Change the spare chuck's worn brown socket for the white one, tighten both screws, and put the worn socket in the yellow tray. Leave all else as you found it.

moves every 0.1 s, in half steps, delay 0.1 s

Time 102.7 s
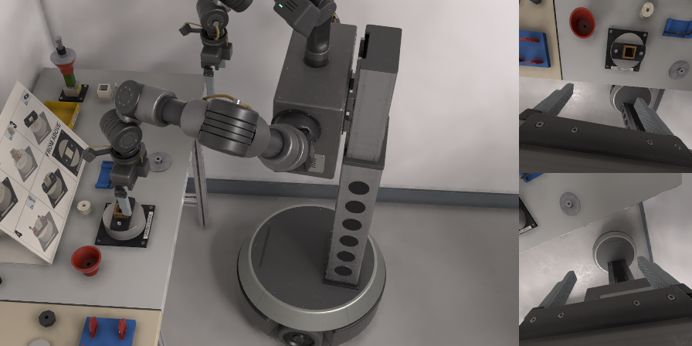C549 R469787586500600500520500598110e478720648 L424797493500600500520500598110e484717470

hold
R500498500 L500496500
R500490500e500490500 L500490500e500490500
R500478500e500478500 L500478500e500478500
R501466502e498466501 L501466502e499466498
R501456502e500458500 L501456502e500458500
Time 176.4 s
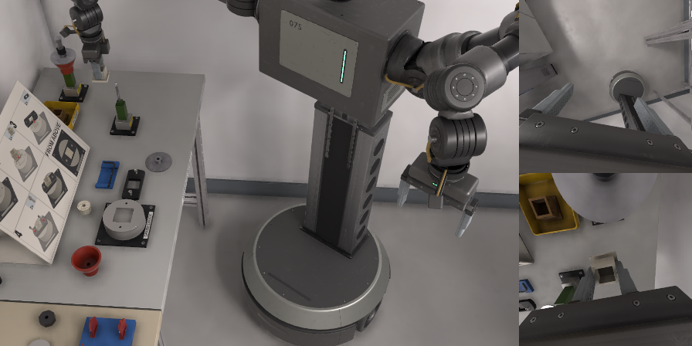C549 R373824637499600500500500600035e419735671 L580740434500600500420500560110e626660478

R496478376502492499500
R498492369500490500500
R505498371499484498500
R512498373499476498500
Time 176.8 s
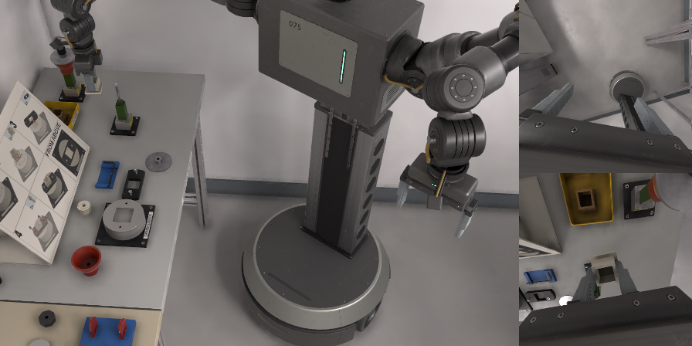C549 R372820614500600500494500600035e410733660 L579740434500600500420500560110e626660478

R523500374500468500500
R531502378500460500500
R540504379500452500500
R544506380499448498500
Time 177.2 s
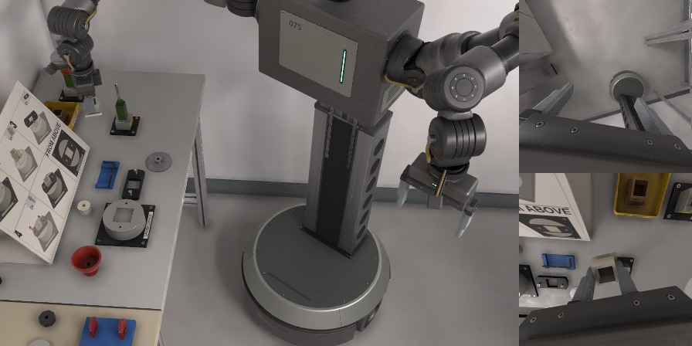C549 R377820591500600501472499596035e402733644 L580740434500600500420500560110e626660478

R546506381499446498500
R546508381497446500500e478492399 Le498500501
R546508381498448501500e480488394
R546508381500448500500e488490385
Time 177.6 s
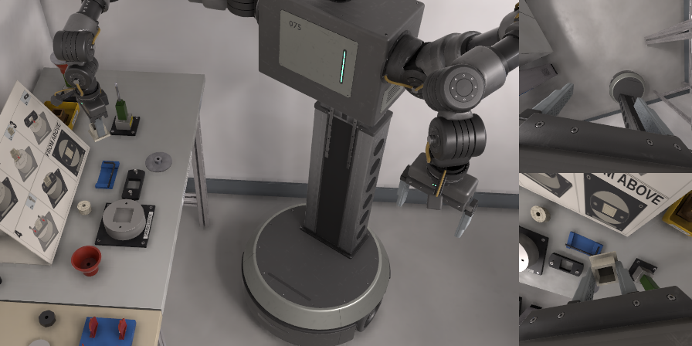C549 R385821568500600500441500581035e397733626 L579740434500600500420500560110e626660478

R546508381500448500500
R546508381500448500500
R548508382500448500500e507492380
R548508382500448500500e514484376
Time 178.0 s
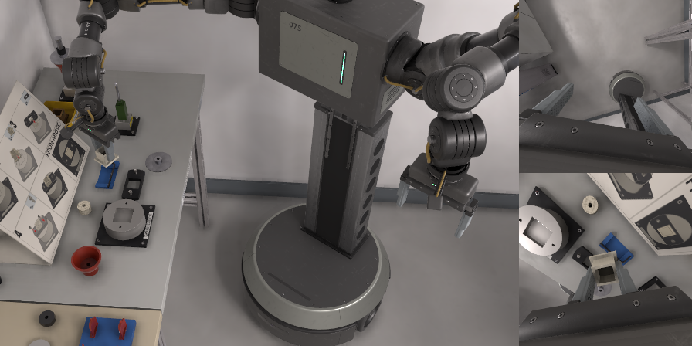C549 R394823546500600500417500556035e395732604 L579740434500600500420500560110e626660478

R546508384500448500500e523486377
R546510384498450501500e531500384
R545510385498450501500e536502387
R541514396498454501500
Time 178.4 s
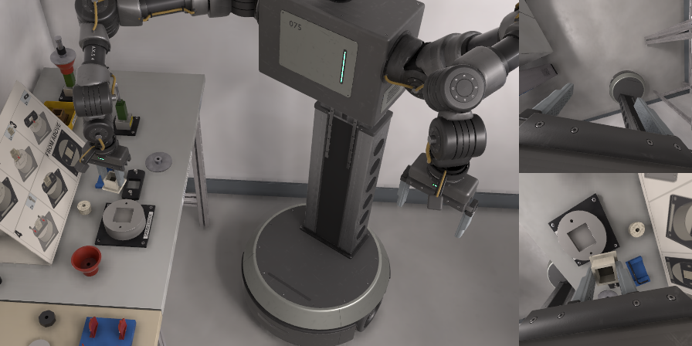C549 R402825524500600501403500526035e399730581 L580740434500600500420500560110e626659478

R528528427500468500500
R515542462500482500500
R505546488
R502536499
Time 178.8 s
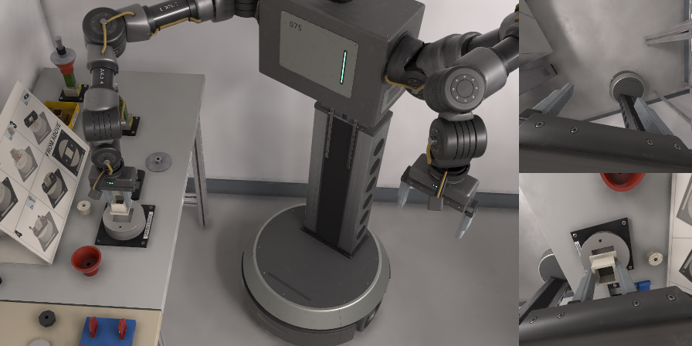C549 R407831511500600501400500506035e405733565 L580740433500600500420500560110e626660478

R498520501
hold
R500500500
hold
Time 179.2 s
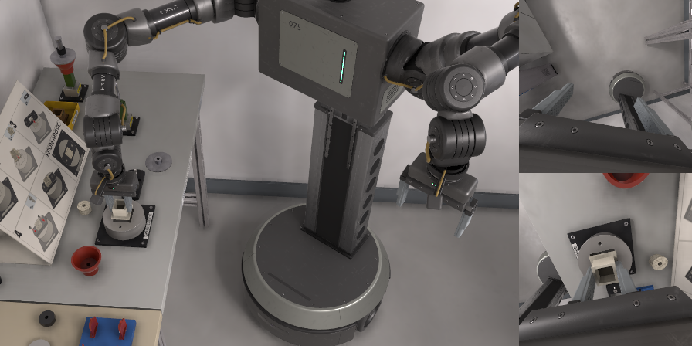C549 R407835511500600500400500506035e406736564 L579740434500600500420500560110e626660478

hold
hold
hold
hold
hold
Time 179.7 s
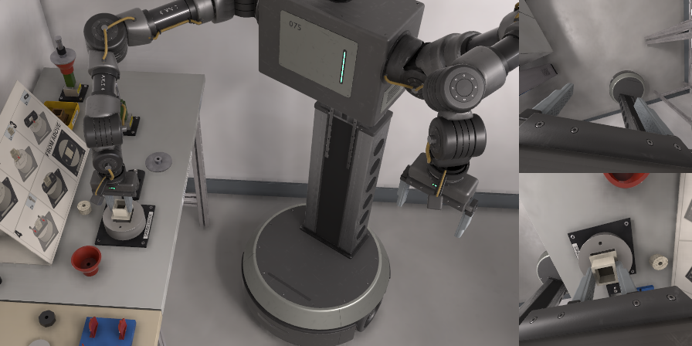C549 R407835511500600500400500506035e406736564 L580740434500600500420500560110e626660478

hold
R500504500
R500510500499500498500
R501516502
R501516502
R501518502
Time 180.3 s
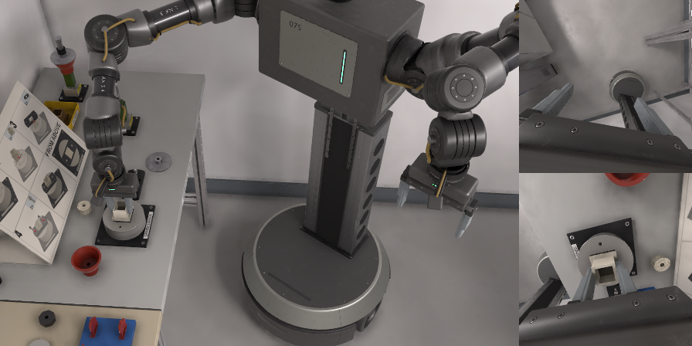C549 R407837511500600500400500506035e406738564 L580740434500600500420500560110e626660478

R500516500
hold
hold
hold
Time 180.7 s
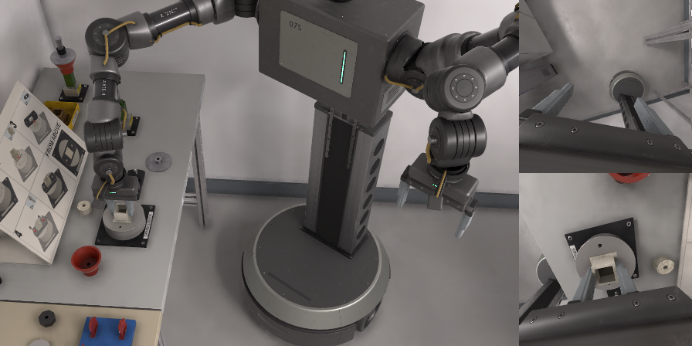C549 R407839511500600500400500506035e406740564 L580740434500600500420500560110e626660478

R500502500500500500517
hold
hold
hold
R500500500
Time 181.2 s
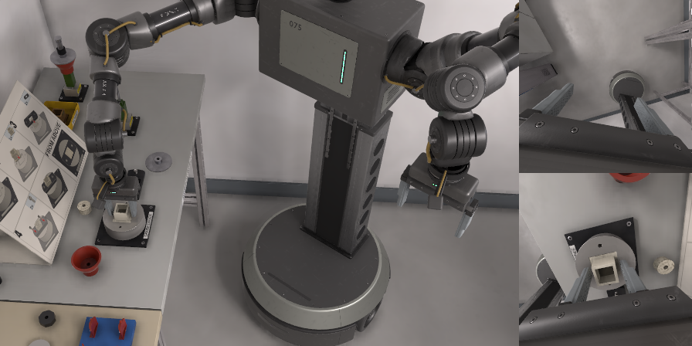C549 R407839511500600500400500506052e407740564 L580740434500600500420500560110e626660478

hold
R501490502
R500474500
R500458513500500500516
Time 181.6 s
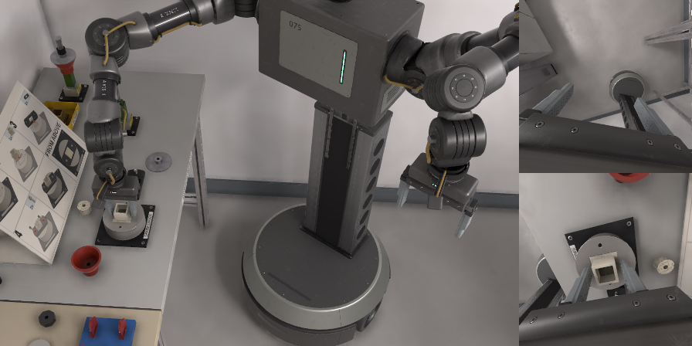C549 R407839511500600500400500506052e406740564 L580740434500600500420500560110e626660478

R500452534
R500462565e471464566
R500478594
R500494612
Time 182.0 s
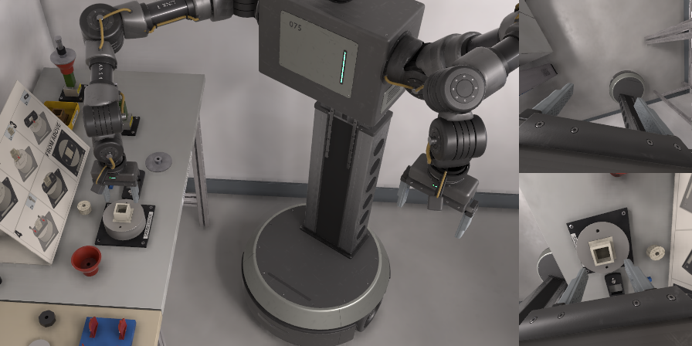C549 R407831518500600500400500506068e403734571 L580740433500600500420500560110e626660478

R501502617
R500518604
R501542580
R503554550
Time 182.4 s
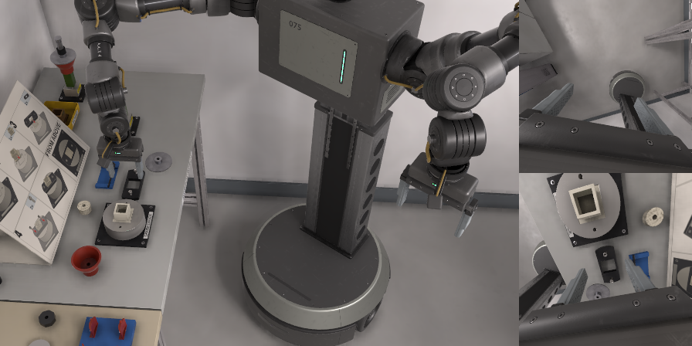C549 R408832539500600499400500506068e397733590 L579740434500600500420500560110e626660478

R501548523
R499532506
R500518500
R500508500
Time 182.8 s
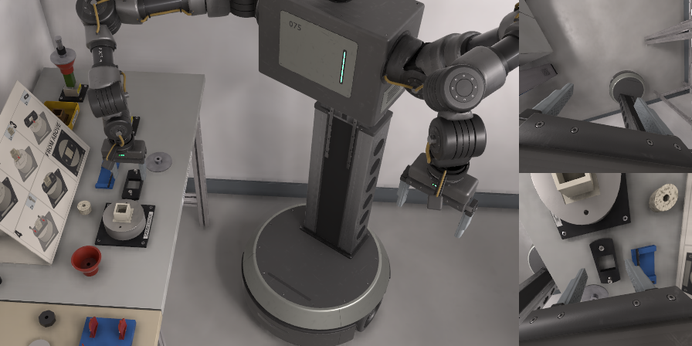C549 R408841544500600500400500506068e396738594 L579740434500600500420500560110e626660478

hold
hold
hold
R501510507
R503522516e499506506
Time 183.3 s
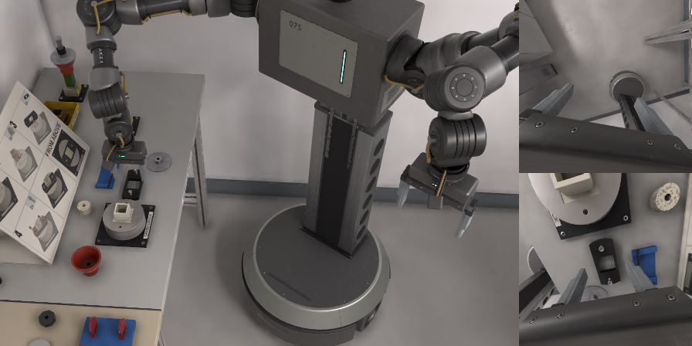C549 R408841544500600500400500506068e396739594 L580740434500600500420500560110e626660478

R501540517
R501550510
R500546503
R500534500
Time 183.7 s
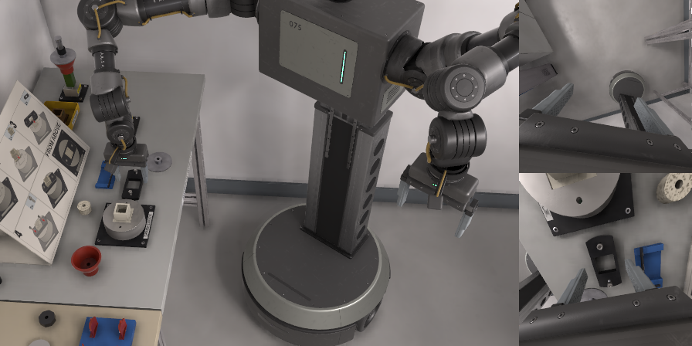C549 R408847546500600500400500506068e397742594 L580740434500600500420500560110e626660478

R500516497
R500508500
hold
hold
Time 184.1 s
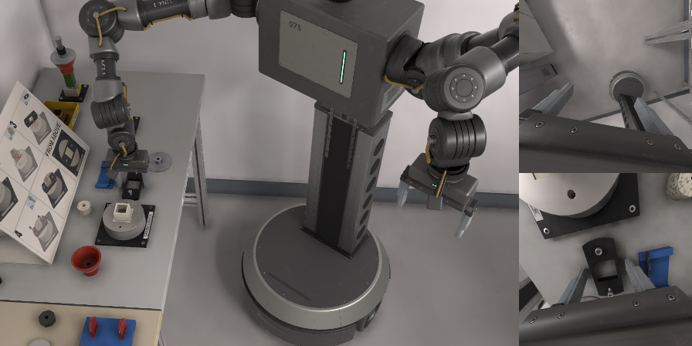C549 R408852546500600500400500506068e397745593 L580740434500600500420500560110e626660478

hold
R500500500500500500460
R500500500500500500460
R501500502500500500460
R501500502500500500460
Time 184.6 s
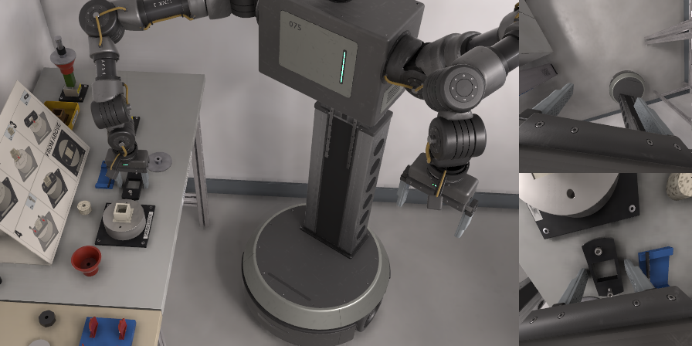C549 R408852546500600500400500506059e397745593 L580740434500600500420500560110e626660478

R501500502500500500460
R500500500500500500490
R500500500500500500490
R500500500500500500490
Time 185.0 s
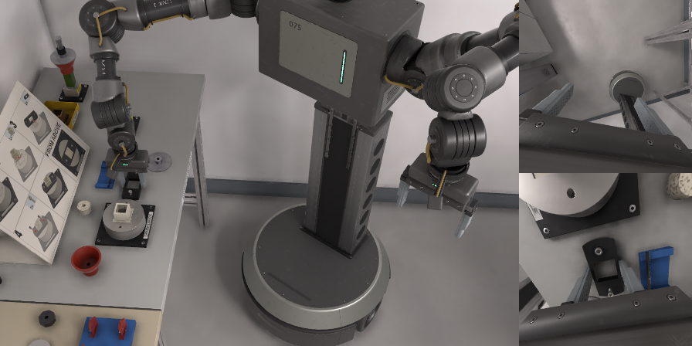C549 R408852546500600500400500506048e397745593 L580740434500600500420500560110e626660478

hold
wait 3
R500482500
R500462500
R500428500
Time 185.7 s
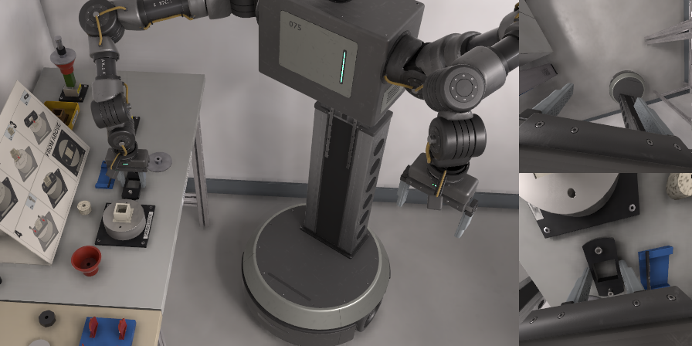C549 R408851546501600500400501506048e397745594 L579740434500600500420500560110e626660478

R502404499e493444516
R500390487e495432507 Le502500499
R500394469e499436490
R500426435e509456448
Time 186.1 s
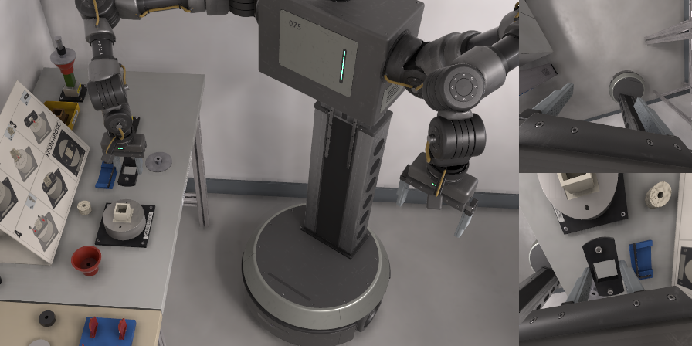C549 R408834545500600500400500506048e396736597 L579740434500600500420500560110e626659478

R500462403
R498488382
R498498379
R499500386
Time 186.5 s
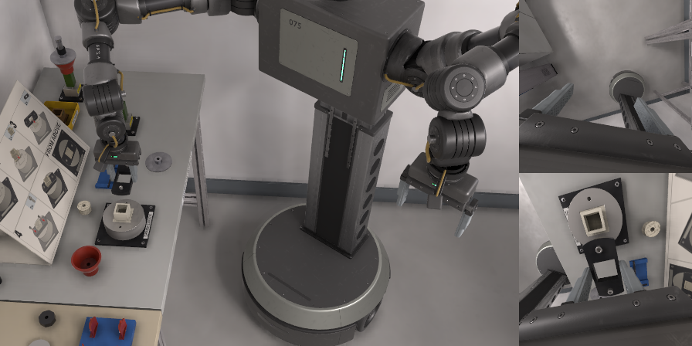C549 R407827527501600500400501506048e398730583 L579740434500600500420500560110e627659477

R500506403
R502518436
R500526469
R499520493
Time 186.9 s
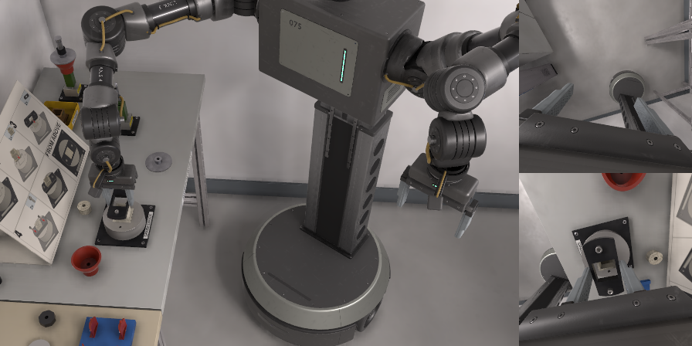C549 R408829511501600500400501506048e405733566 L580740434500600500420500560110e626659477

R498508501
R500498503498500501500
hold
hold
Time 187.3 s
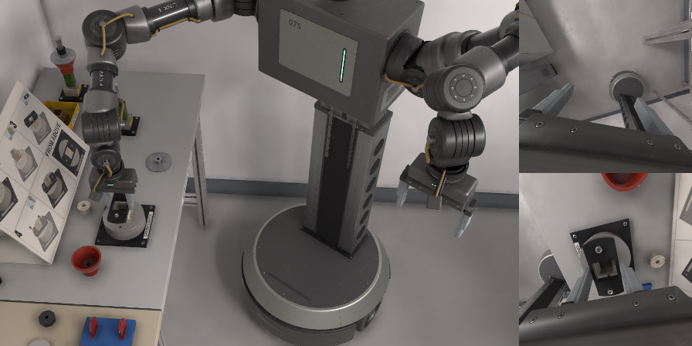C549 R407832511500600500400500506048e406735565 L579740434500600500420500560110e626659477

R503496497 L503500500
R500498500 L500500500
R500498500
hold
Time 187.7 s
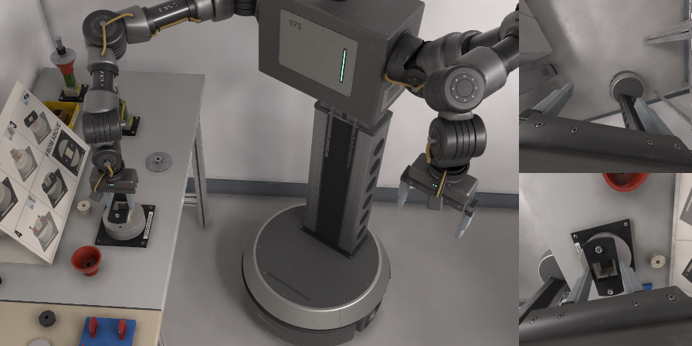C549 R407832511500600500400500506048e406735565 L580740434500600500420500560110e627659477

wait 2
R501502502
R500506503
R500512503
R498512501
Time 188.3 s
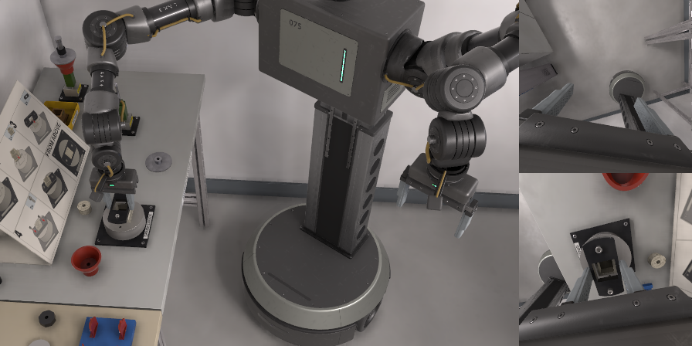C549 R407832511500600500400500506048e406735565 L579740434500600500420500560110e626659477

hold
hold
hold
hold
hold
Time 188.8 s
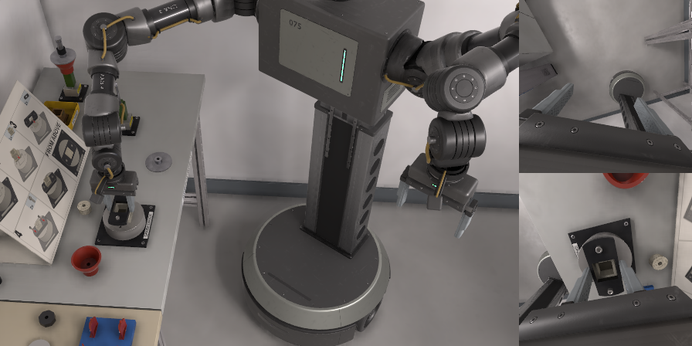C549 R407834511500600500400500506048e406737565 L579740434500600500420500560110e626659477

hold
R501496502
hold
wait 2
R501510502e501500492
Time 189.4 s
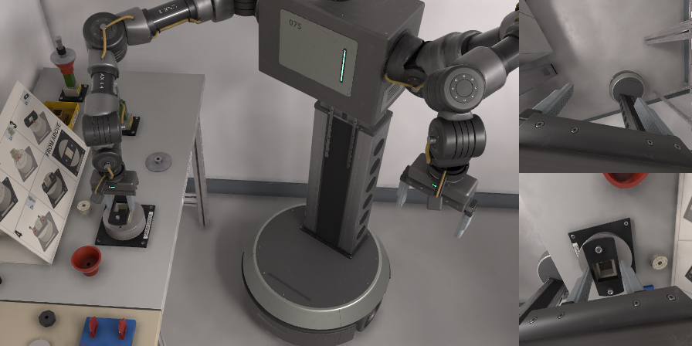C549 R407834511500600500400500506048e406737565 L579740434500600500420500560110e626659477

R503522500
R503530500
R500526500
R500518500
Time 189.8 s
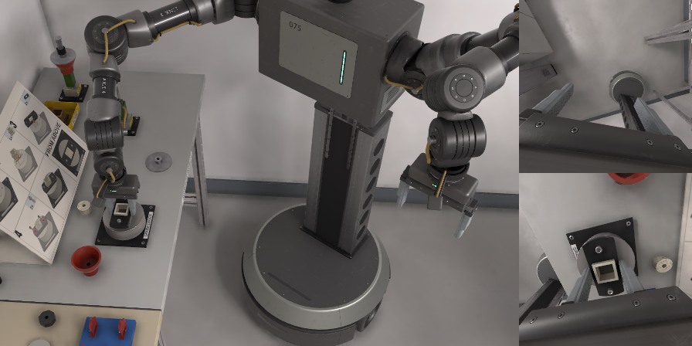C549 R407838511500600500400500506048e406738564 L579740434500600500420500560110e626660478

R501506502
hold
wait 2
R500500500501500502515
R500500500501500502514
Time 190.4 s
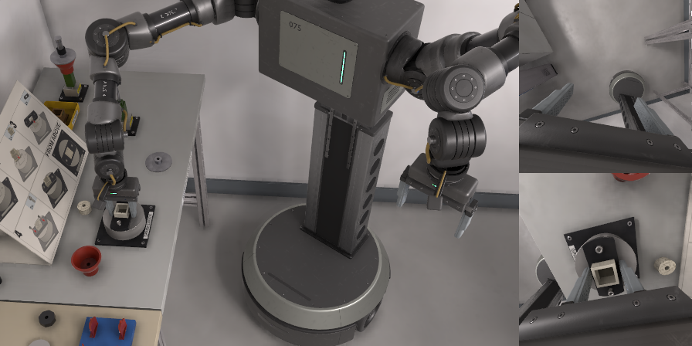C549 R407840511500600500400500506048e406740564 L579740434500600500420500560110e626660478

hold
hold
R500500500
hold
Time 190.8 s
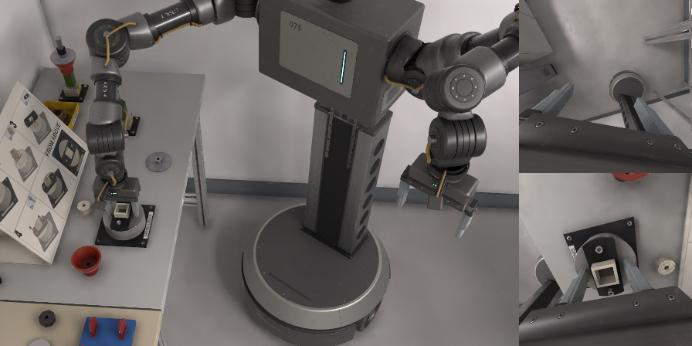C549 R407840511499600500400499506062e407740563 L580740434500600500420500560110e626660478

R501488502
R501468502
R500452497499486498460
R499446493500462500460
R498458488502436499460
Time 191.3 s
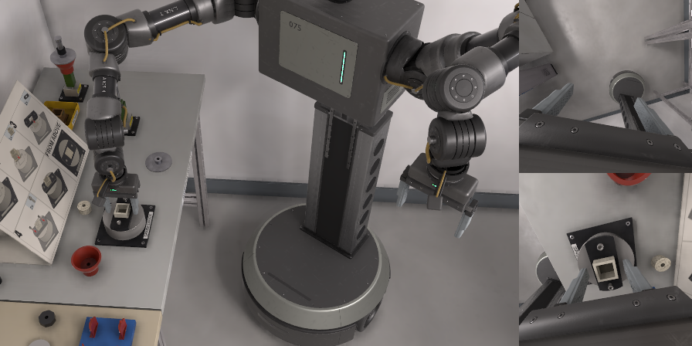C549 R408835511500600500400500504062e406737564 L579740434500600500420500560110e626660478

R499476483500412500500e512464480
R499492480500398500467 Le502500499
R501498479500392500500
R499502480501392502500
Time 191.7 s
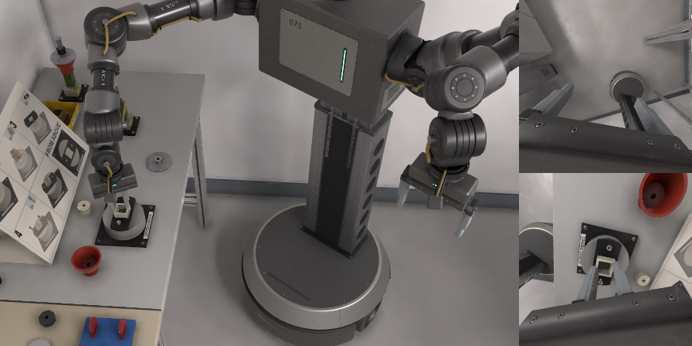C549 R407830508500600500411500454020e407730562 L579740434500600500420500560110e626659477

R498496478500392500500
R499500480500394500500e513496478
R499500480500394500500e509502482
R500500482500402500500
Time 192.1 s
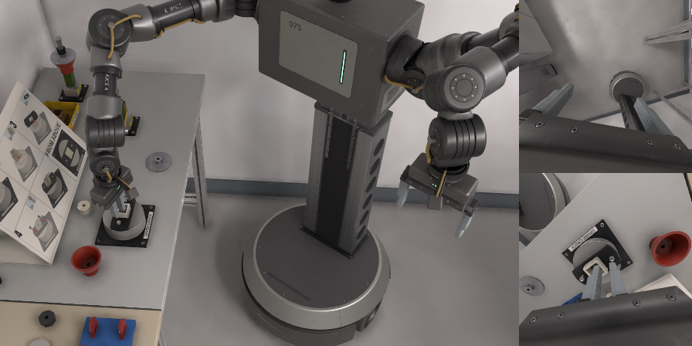C549 R407830504500600500462500407016e410728557 L580740434500600500420500560110e626660478

R499500483500418500500e508502485
R498502488500442500500e505506491
R499508496500468500500e500514497
R502512499498486501500e500510500
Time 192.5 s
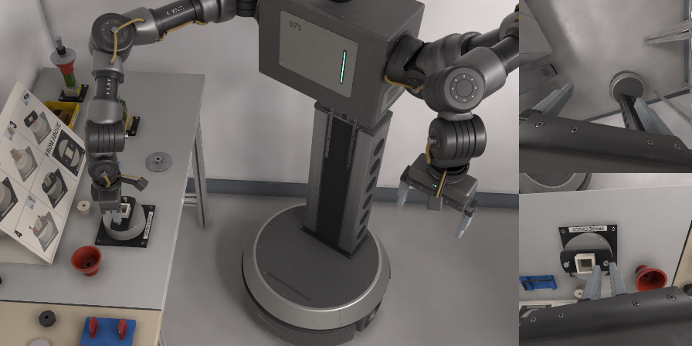C549 R407830501500600500516500401016e412729554 L580740434500600500420500560110e626660478

R500514500
R500518500
R500520500
R501522502
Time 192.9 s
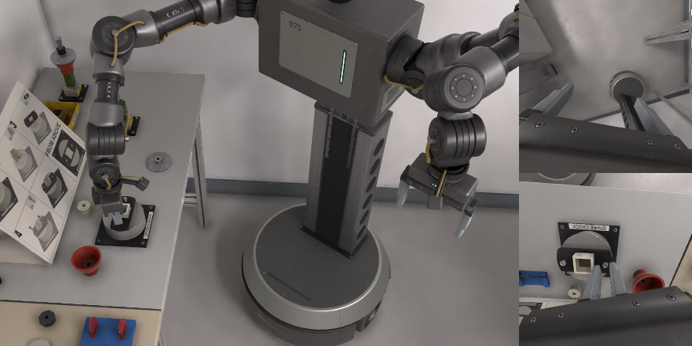C549 R407833501500600500522500403016e412731554 L579740434500600500420500560110e626660478

R498518501
R498514501
R501508502
R501504502500500500484
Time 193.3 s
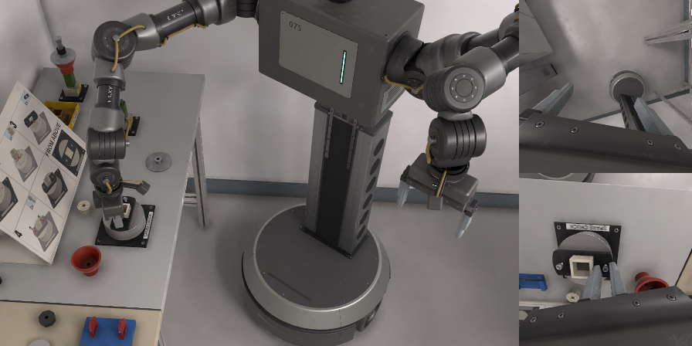C549 R407836501500600500522500402016e413734553 L579740434500600500420500560110e626660478

hold
hold
hold
hold
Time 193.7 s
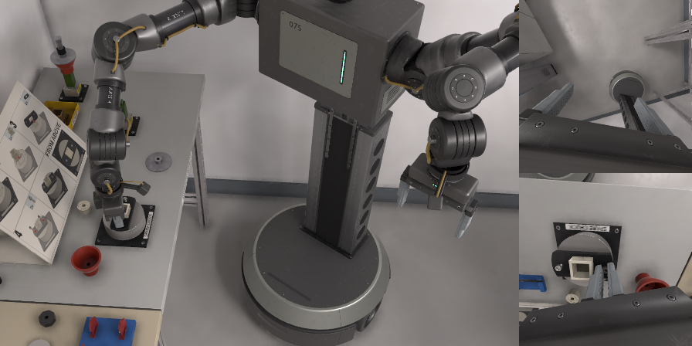C549 R407837501500600500522500402009e413734553 L580740434500600500420500560110e626660478

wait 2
R500502500500546500500
R500502500500590500500
R500502500500620500500
R500504500499624498500
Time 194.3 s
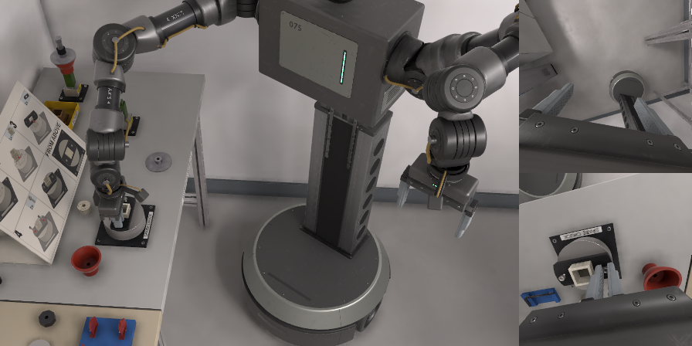C549 R407837501499600500487500401009e412736554 L580740434500600500420500560110e626660478

R501504502499626498500e495526507
R501504502499626498500
R501504502502626499500
R501504502502622499500
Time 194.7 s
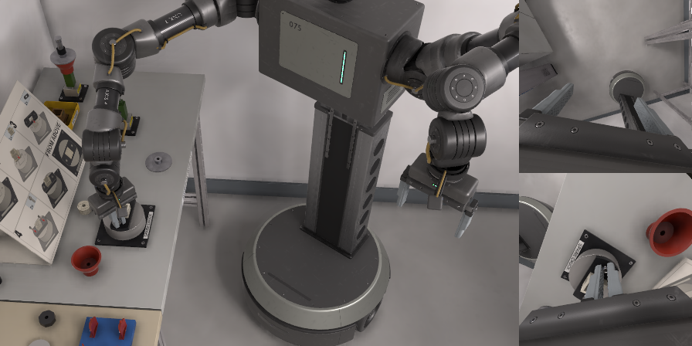C549 R407837501499600499419499441009e412741556 L580740434500600500420500560110e626660478

R501504502502606499500
R503504503500582500515e500504500
R503504503499548498504
hold
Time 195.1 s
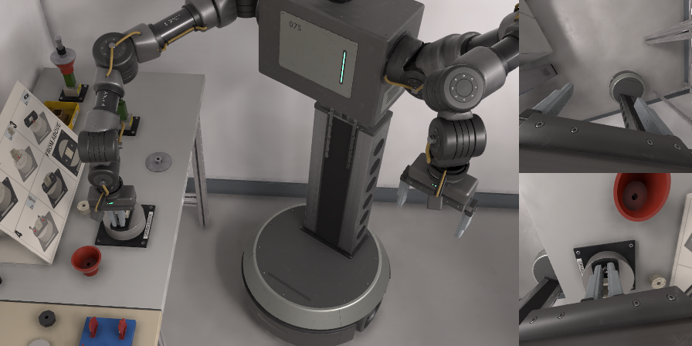C549 R407837501499600501400499501017e412745556 L579740434500600500420500560110e626660478

hold
hold
hold
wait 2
R504498489
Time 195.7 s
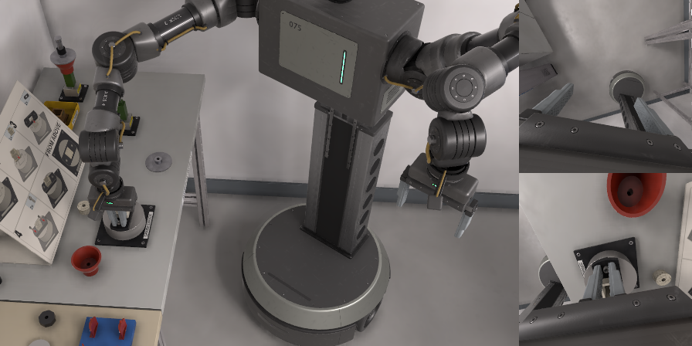C549 R407837501500600500400500506013e411744556 L580740434500600500420500560110e626660478

R508498485
R510498502
R509500524
R500500528 L504500502
